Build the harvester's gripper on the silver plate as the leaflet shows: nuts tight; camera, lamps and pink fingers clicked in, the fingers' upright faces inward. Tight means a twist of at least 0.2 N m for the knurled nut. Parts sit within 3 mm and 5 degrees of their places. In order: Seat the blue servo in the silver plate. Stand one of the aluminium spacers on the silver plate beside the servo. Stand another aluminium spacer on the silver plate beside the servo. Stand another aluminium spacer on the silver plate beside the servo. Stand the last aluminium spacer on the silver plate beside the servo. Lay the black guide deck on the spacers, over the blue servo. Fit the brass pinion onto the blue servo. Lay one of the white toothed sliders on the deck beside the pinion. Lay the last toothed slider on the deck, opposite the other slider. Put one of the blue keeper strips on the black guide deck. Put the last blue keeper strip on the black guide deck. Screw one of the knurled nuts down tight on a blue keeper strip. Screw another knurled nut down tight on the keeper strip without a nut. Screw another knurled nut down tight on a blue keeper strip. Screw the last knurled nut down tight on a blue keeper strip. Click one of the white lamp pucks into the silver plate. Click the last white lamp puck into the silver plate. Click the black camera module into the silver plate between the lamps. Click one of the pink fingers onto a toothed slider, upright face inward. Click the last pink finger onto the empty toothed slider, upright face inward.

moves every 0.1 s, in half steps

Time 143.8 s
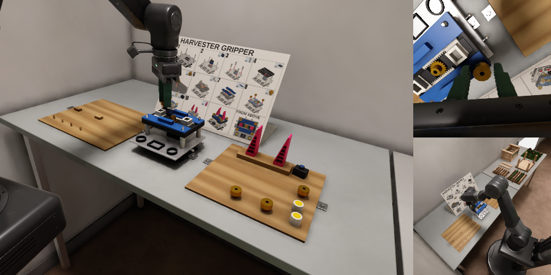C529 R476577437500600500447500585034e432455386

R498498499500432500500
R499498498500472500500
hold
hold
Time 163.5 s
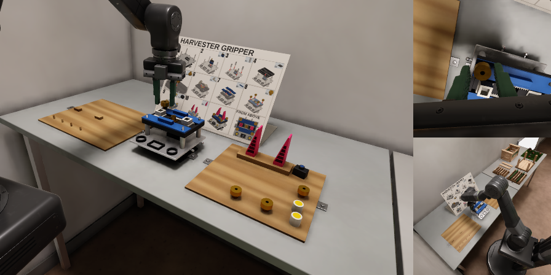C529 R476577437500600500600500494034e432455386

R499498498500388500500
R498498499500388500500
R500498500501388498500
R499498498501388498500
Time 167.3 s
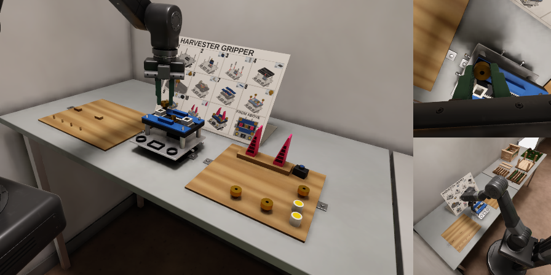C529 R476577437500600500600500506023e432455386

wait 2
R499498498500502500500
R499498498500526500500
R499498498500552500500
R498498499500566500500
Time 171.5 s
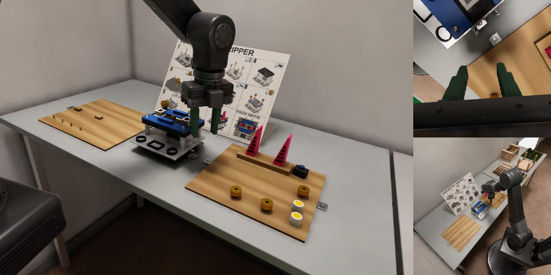C529 R508578392500600501588500548042e449452367

R557530415501454498500
R555534416499454498500
R554534418499456498500
R547536429498462499500
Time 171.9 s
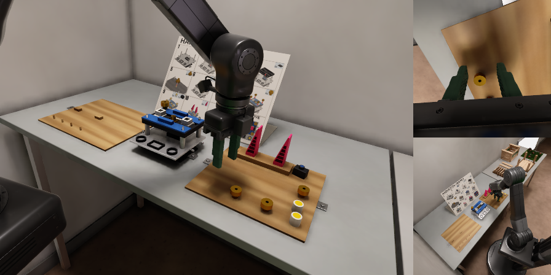C529 R521586374501600501567499574042e460456361

R539536441500468500500
R525534458500478500500
R516530474501490498500
R506518487499496498500
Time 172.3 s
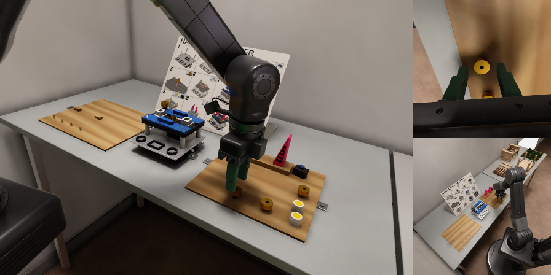C529 R526593366500600501557499582042e469461358

hold
hold
hold
R500506500
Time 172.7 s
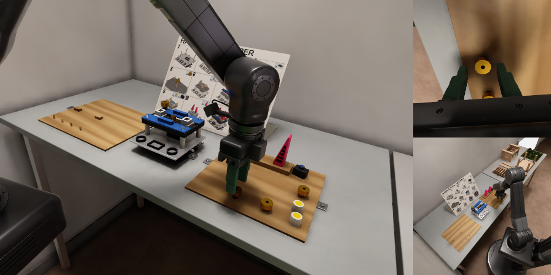C529 R526594366501600500556499583042e469462358

R500516500
R500522500
R498522499
R498514499
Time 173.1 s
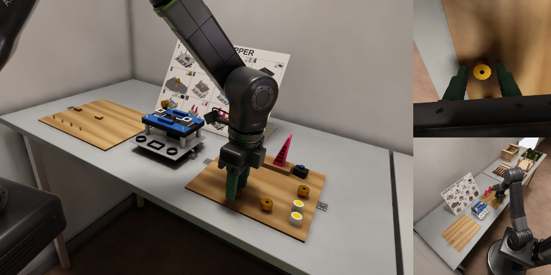C529 R526598366501600500556500583042e472464359

R498506499
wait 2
R498498499500500500460
R498498499500500500460
R498498499500500500460
hold
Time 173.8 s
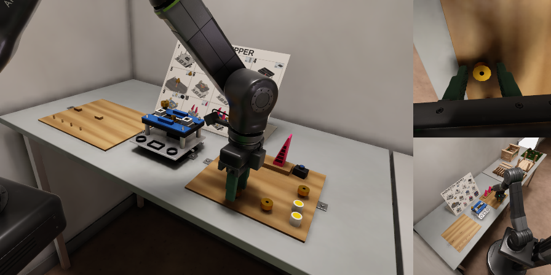C529 R526599366501600500556500583042e472465360

hold
R498498499500500500474
hold
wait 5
R493482502500498500500
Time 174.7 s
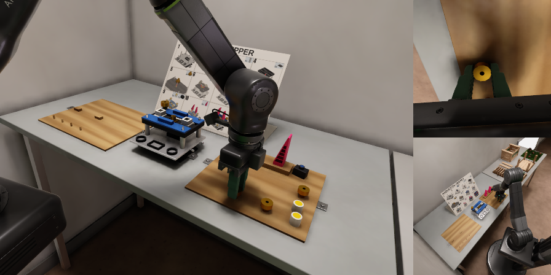C529 R526599366500600500556500583024e472465360

R487464509500494500500
R473456519500484500500
R459454531500472500500
R449452545500462500500
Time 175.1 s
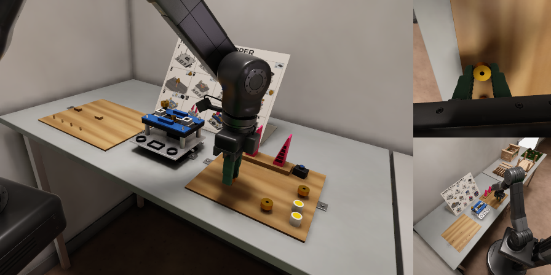C529 R521591370501600500546500589024e465459360

R438452552500456500500
R430454558500452500500
R426454563502450501500
R425456567501448502500
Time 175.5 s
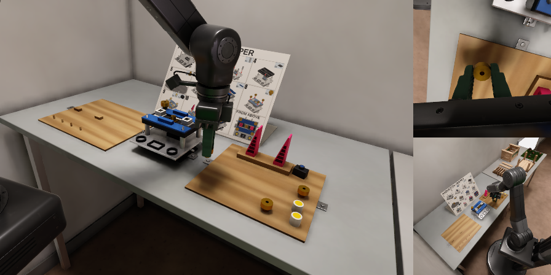C529 R507581383501600500513500599024e451451363

R423460567499446502500
R423464567500446500500
R421466566502446501500
R421468568502446501500
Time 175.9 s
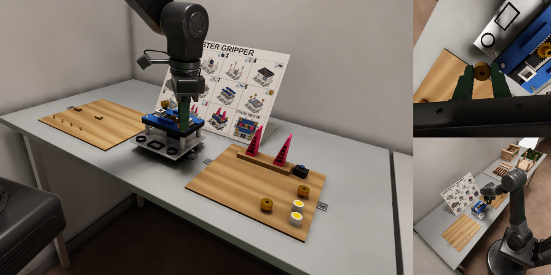C529 R491573397501600500473500596024e437446365

R420472570500448500500
R423480568500450500500
R426486563499452502500
R434498557501458502500
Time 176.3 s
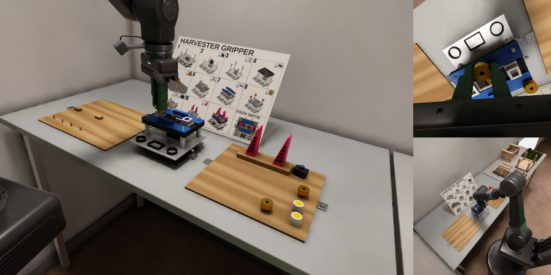C529 R475568412501600500439501579024e427444367

R446510548502466501500
R463524533502478501500
R478528518500490500500
R490520505500496500500
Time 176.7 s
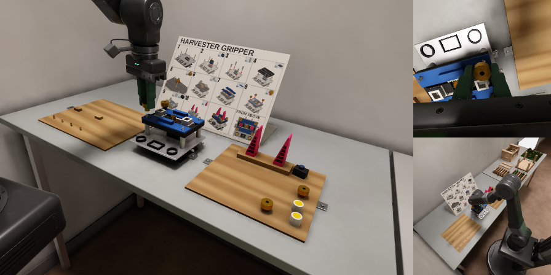C529 R466573420501600500426500567024e425446373

hold
hold
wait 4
R501498498
hold
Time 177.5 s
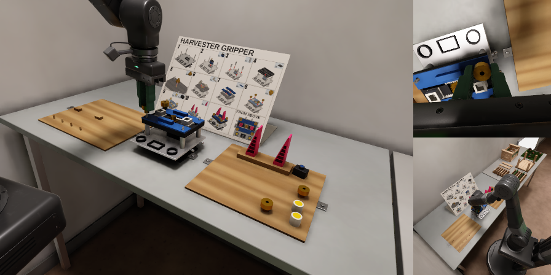C529 R466574420501600500425500567024e425446373

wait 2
R498500499
R498502499
R500504500
R501508498
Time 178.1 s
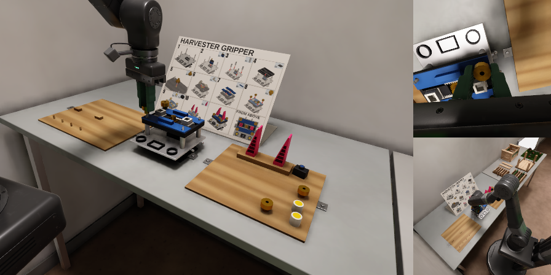C529 R466574420501600500425500567024e425446374

R499510498
R499510498
R499506498
hold
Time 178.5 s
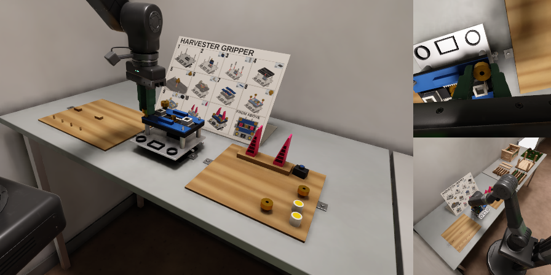C529 R466576420501600500426500567024e426447375

hold
R499500498500544500500
R499500498500592500500
R498500499500610500500
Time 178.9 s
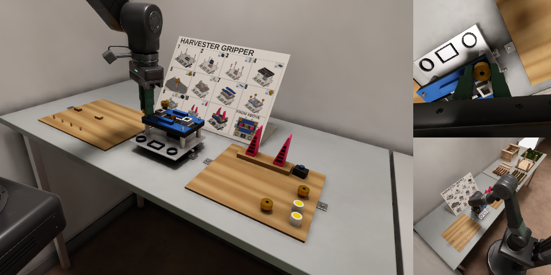C529 R466576420500600500451500587024e426447375

R498500499500610500500
R498500499502612501500
R498500499502612501500
R498500499500612500500
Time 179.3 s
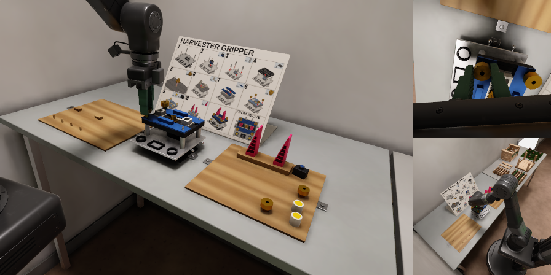C529 R466576420500600500531500595024e426447375

R498500499500612500500
R498500499502612501500
R500500500502612501500
R500500500500612500500
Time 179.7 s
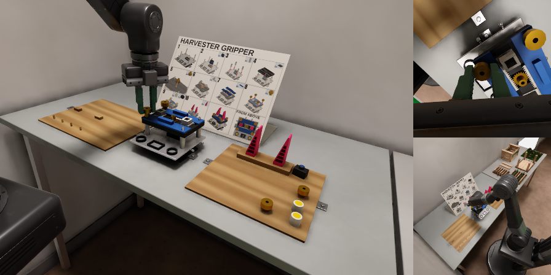C529 R466576420500600500591500541024e426447375

R500500500500612500500
R500500500502612501500
R500500500502612501500
R500500500500610500500
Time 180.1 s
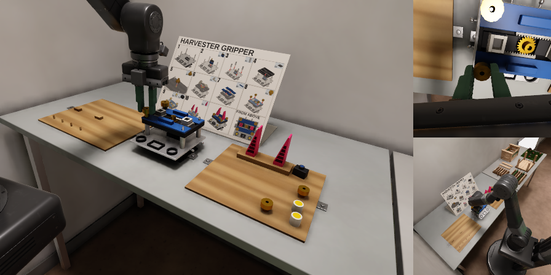C529 R466577420500600500592500460024e426447375

R500500500500610500500
R500500500501612498500
R500500500501612498500
R500500500500612500500
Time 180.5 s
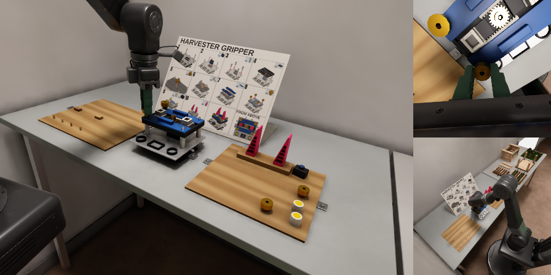C529 R466577420500600500533500406024e426447375

R500500500500612500500
R500500500501612498500
R500500500501612498500
R501500498500612500500
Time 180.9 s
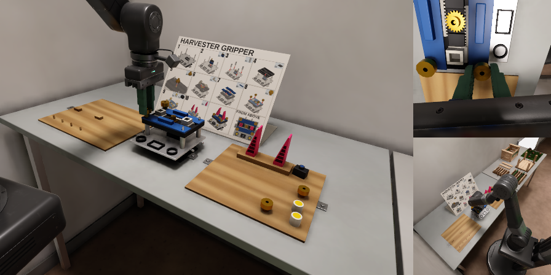C529 R466577420500600500452500412024e426447375

R501500498500612500500
R501500498500610500500
R501500498500610500500
R501500498500612500500
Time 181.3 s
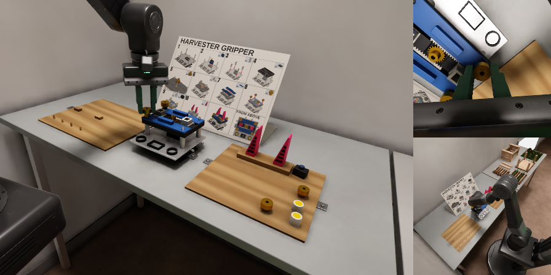C529 R466577420500600500403500475024e426447375

R501500498500604500511
R501500498500566500500
hold
R499500498500504500500
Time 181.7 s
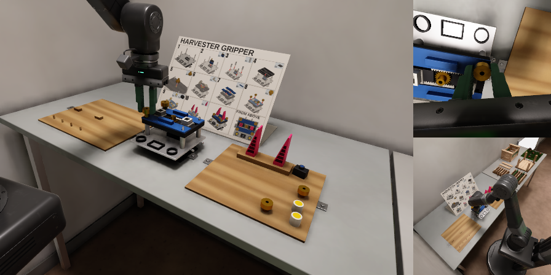C529 R466577420500600500403500525033e426447375

hold
R498498499
R498498499500492500500
R499498498500454500500
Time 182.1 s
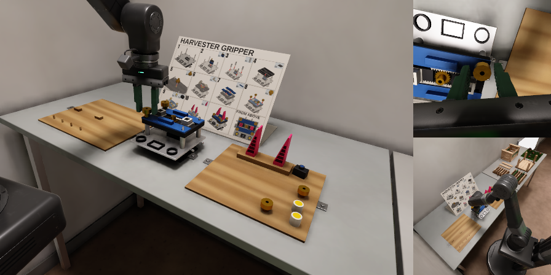C529 R466577420500600500402500519035e426447376

R499498498500412500500
R501498498500392500500
R500500500500388500500
R498500499500388500500
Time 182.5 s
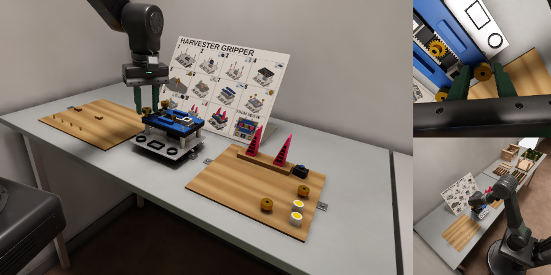C529 R466577420500600500417500444035e426447376

R498498499500388500500
R499498498500388500500
R499498498502388501500
R499498498502388501500
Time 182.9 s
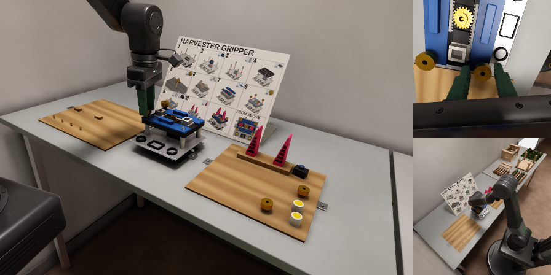C529 R466577420500600501486500401035e426447376

R499498498500388500500
R499500498500388500500
R498500499500388500500
R501500498500388500500
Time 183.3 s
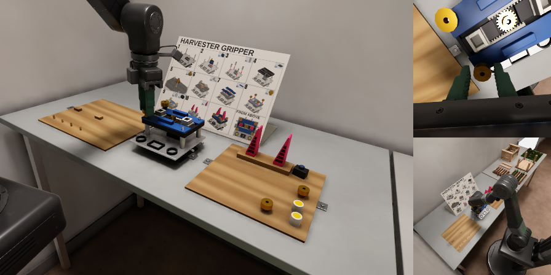C529 R466577420500600500564500423035e426447375

R501498498501388498500
R499498498501388498500
R496498499500388500500
R498498499500388500500
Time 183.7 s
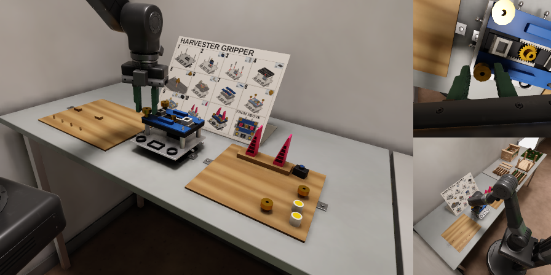C529 R466577420500600500600500496035e426447375

R501500498500388500500
R499500498500388500500
R499498498500388500500
R498498499501388498500
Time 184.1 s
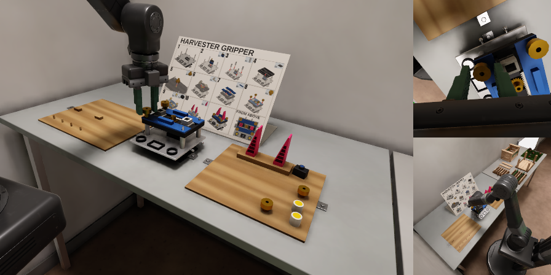C529 R466577420500600500570500571035e426447376

R500498500501388498500
R499498498500388500500
R499498498500388500500
R499500498500388500500
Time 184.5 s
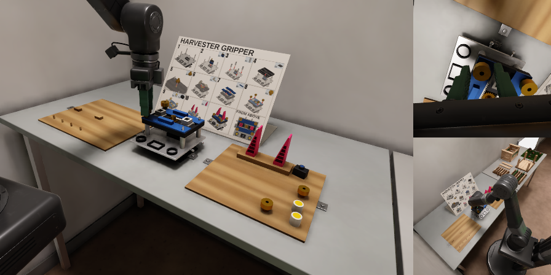C529 R466577420500600500495500600035e426447375

R499500498500388500500
R500498500500388500500
R500498500500394500466
R499498498500432500500
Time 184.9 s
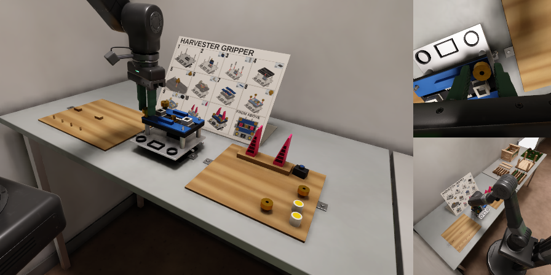C529 R466577420500600500426500567035e426447376

R499498498500472500500
hold
hold
hold
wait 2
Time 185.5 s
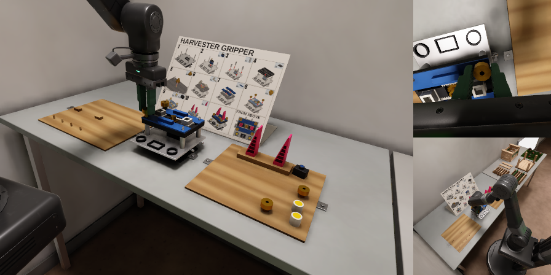C529 R466577420500600500422500563025e426447376

R499500498502546501500
R499500498502592499500
R498500499500612500500
R498500499500612500500
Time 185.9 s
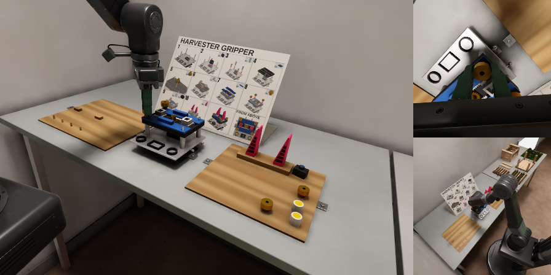C529 R466577420500600500476500597025e426447375

R498500499500612500500
R498500499500612500500
R498500499500612500500
R498500499500612500500
